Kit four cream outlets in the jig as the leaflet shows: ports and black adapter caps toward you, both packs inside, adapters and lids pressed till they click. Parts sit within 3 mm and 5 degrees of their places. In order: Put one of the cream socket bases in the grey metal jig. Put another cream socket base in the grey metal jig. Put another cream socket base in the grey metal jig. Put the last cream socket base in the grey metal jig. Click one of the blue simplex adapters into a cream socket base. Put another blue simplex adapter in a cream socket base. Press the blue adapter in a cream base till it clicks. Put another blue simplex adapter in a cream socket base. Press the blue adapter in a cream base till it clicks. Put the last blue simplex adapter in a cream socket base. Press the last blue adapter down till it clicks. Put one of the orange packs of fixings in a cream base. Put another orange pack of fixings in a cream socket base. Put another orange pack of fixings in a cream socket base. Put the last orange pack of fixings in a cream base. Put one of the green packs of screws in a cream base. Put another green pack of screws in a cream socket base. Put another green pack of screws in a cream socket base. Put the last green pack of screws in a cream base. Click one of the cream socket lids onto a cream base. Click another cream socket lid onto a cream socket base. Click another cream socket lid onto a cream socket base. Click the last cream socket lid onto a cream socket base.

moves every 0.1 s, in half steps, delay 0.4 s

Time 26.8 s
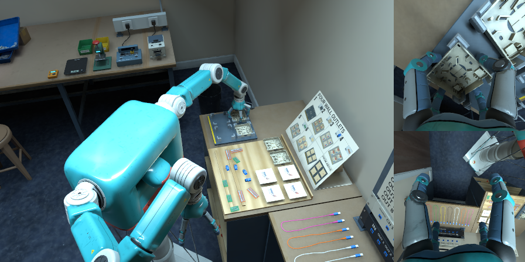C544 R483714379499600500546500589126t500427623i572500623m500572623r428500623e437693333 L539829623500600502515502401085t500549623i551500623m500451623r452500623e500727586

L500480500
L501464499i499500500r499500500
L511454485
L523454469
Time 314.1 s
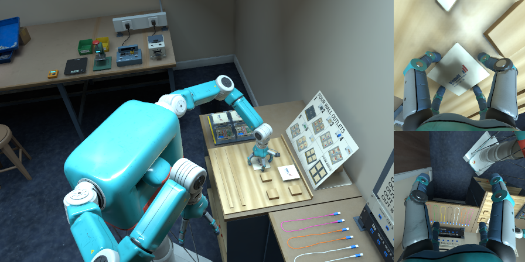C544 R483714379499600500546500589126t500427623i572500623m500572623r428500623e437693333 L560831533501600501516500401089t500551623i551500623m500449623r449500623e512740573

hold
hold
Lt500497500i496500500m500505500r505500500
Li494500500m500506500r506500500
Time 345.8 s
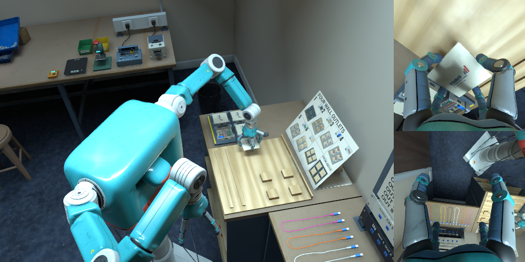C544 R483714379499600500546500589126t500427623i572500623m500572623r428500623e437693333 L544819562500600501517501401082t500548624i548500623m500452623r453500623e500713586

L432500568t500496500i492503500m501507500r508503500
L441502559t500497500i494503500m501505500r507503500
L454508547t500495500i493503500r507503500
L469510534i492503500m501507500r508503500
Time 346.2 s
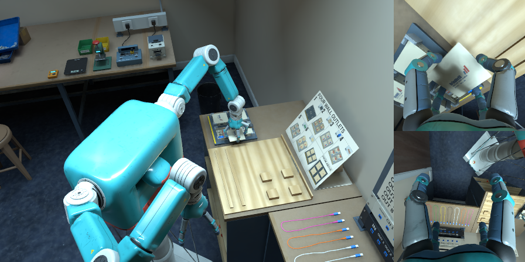C544 R483714379499600500546500589126t500427623i572500623m500572623r428500623e437693333 L530819576500600501517501401082t500548623i548500623m500452623r453500623e496704587

L484508518t500494499i491503499m501508499r509503499
Li491503499r510503499
Li491503499r509503499
Lt500496500i492503500m501507500r508503499
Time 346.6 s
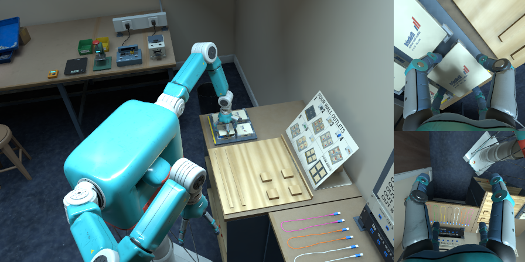C544 R483714379499600500546500589126t500427623i572500623m500572623r428500623e437693333 L517821589500600501516501401082t500547623i548500623m500452623r453500623e494699587

Lt500497500i494503500m501505500r506503500
Lt500498500i495503500m501504500r505503500
L499502499t500497500i495503500m501503500r504503500
L499512499499500499500t500496500i494503500m501505500r506503500
L499518499t500495500i493503500m501506500r508503500
L497514500i492503500m501507500r508503500
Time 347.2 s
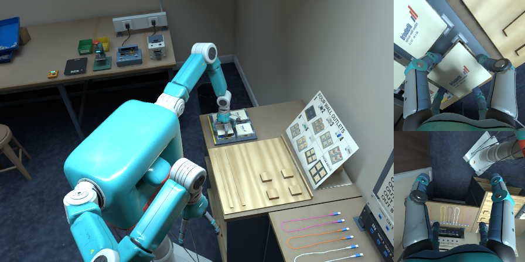C544 R483714379499600500546500589126t500427623i572500623m500572623r428500623e437693333 L517822590500600501516501401082t500548623i548500623m500452623r453500623e494700587

L499510501t500495500i492503500m501507500r508503500
L500510500i493503500m501506500r507503499
L499508499i493503500m501506500r507503499
L499508501i493503500m501506500r507503500
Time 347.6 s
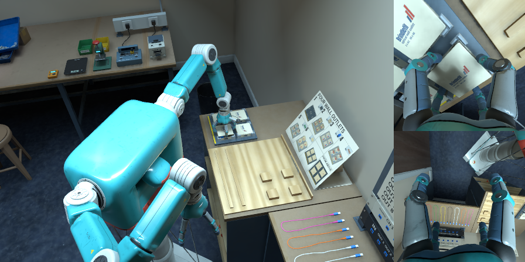C544 R483714379499600500546500589126t500427623i572500623m500572623r428500623e437693333 L517825589501600501516500401082t500547623i548500623m500451623r453500623e494703588

L499506501t500496500i493503500m501506500r506503500
Lt500497500i493503500m501505500r505503500
Lt500498500i494503500m501504500r505503500
Lt500497500i494503500m501504500r504503500
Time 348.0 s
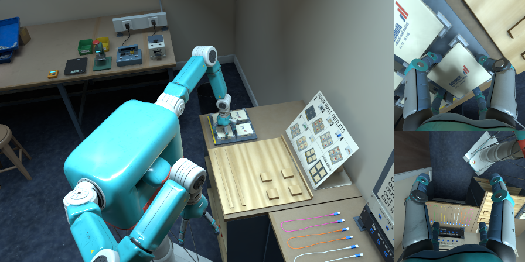C544 R483714379499600500546500589126t500427623i572500623m500572623r428500623e437693333 L517827589501600501516501401082t500547623i548500623m500452623r453500623e494705588

Lt500496500i494503500m501504500r505503500
Li493503500m501505500r505503500
Lt500498500i497501500m501503500r503501500
L499498501t500501500i500500501m500501500r501500500
L499496501t500502500i502500500m500498500r498500500
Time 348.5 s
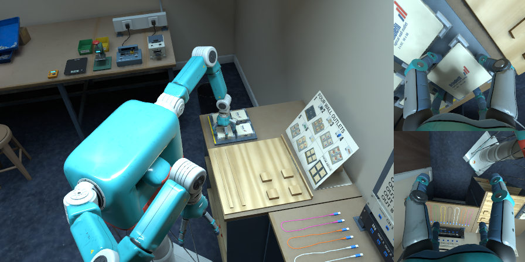C544 R483714379499600500546500589126t500427623i572500623m500572623r428500623e437693333 L517827589501600501516501401082t500547623i548500623m500452623r453500623e494705588

L499492501t500503500i503500500m500497500r497500500
L500484500m500497500
L500474500500502500500m500499500
L491476490t500501500i500500499r498500500
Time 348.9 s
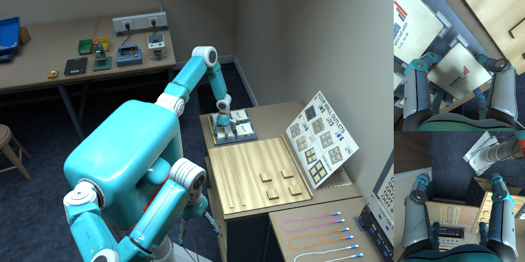C544 R483714379499600500546500589126t500427623i572500623m500572623r428500623e437693333 L517827589501600501516500401084t500548623i550500624m500451623r453500623e494705588

L477486469i499500500
L472496463
L479502471
L487508482
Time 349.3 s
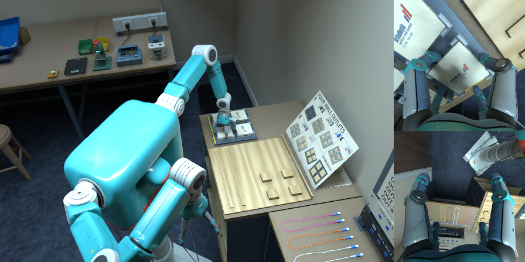C544 R483714379499600500546500589126t500427623i572500623m500572623r428500623e437693333 L517824589501600501516501401088t500551623i552500623m500449623r450500623e494702587

L493514493
L499516499
L500516500i501500500
L500520500
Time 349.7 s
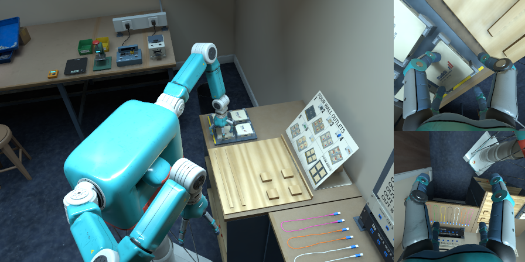C544 R483714379499600500546500589126t500427623i572500623m500572623r428500623e437693333 L512823582501600501515501401089t500551623i551500623m500449623r449500623e494700587

L499518501
L499518501
Lm500501502
hold
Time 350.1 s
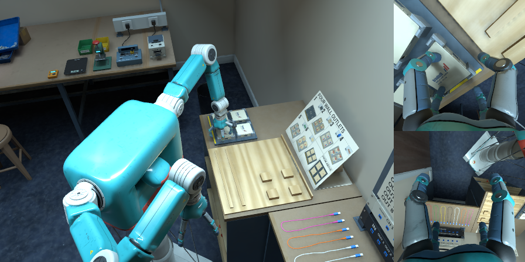C544 R483714379499600500546500589126t500427623i572500623m500572623r428500623e437693333 L512825582502600502516502401089t500551623i550500622m500448622r449500623e494702588

Li503500502
hold
hold
L497502500t500508500i512500501m500492502r492500500
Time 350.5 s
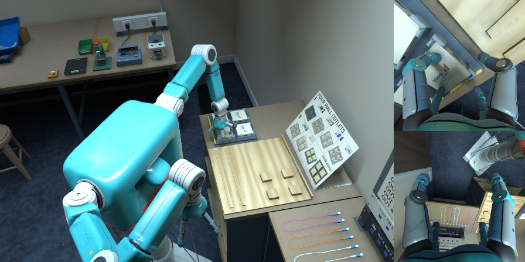C544 R483714378499600500546500589126t500427623i572500623m500572623r428500623e437693333 L512825582502600503516502401089t500551623i550500622m500448622r449500623e494702588

L497482500t500516500i523500500m500481501r484500500
L500454500t500519500i528500496m500472497r480500500
L503430497t500514500i514500499m500484498
L507420499i503500500m500495499
L513418502m500503501
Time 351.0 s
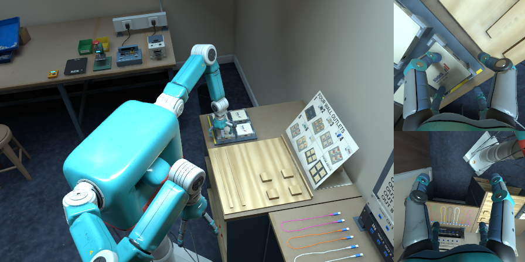C544 R483714379499600500546500589126t500427623i572500623m500572623r428500623e437693333 L512824582502600502516502401097t500556623i556500624m500445624r445500623e494700587

L518420502i497500501
L518428502
L508454500
hold
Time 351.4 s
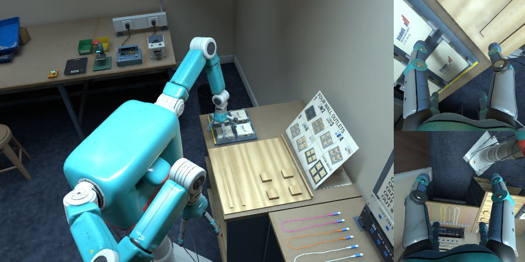C544 R483714379499600500546500589126t500427623i572500623m500572623r428500623e437693333 L513810582501600501516501401126t500573623i575500623m500425623r427500623e492685581

L501498501
hold
hold
hold
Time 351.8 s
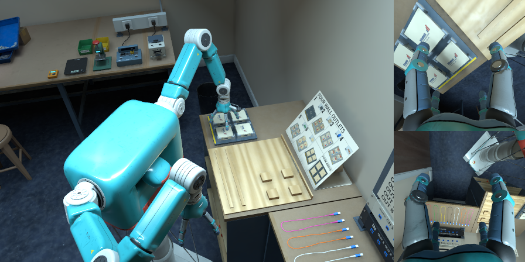C544 R483714379499600500546500589126t500427623i572500623m500572623r428500623e437693333 L516797582501600501516500401126t500573623i573500623m500428623r427500623e488678579

hold
hold
hold
hold
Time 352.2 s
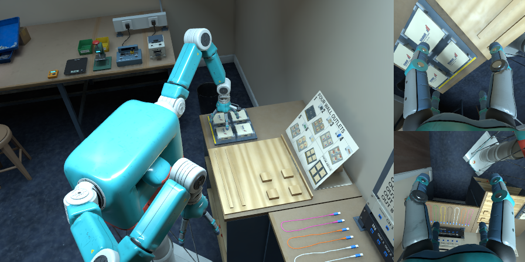C544 R483714379499600500546500589126t500427623i572500623m500572623r428500623e437693333 L516797582501600500516500401126t500573623i573500623m500428623r427500623e488678579

hold
hold
hold
hold
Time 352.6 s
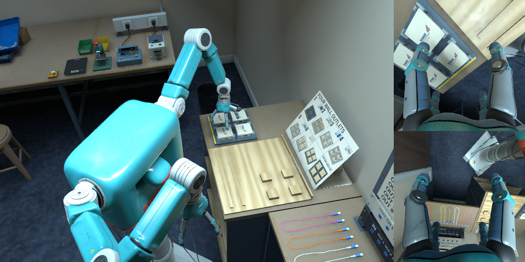C544 R483714379499600500546500589126t500427623i572500623m500572623r428500623e437693333 L516797582501600500516500401126t500573623i573500623m500428623r427500623e488678579

hold
hold
hold
hold
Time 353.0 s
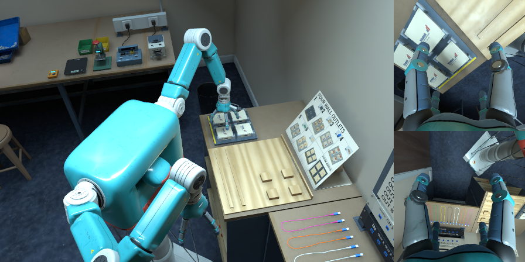C544 R483714379499600500546500589126t500427623i572500623m500572623r428500623e437693333 L516797582501600500516500401126t500573623i573500623m500428623r427500623e488678579

done
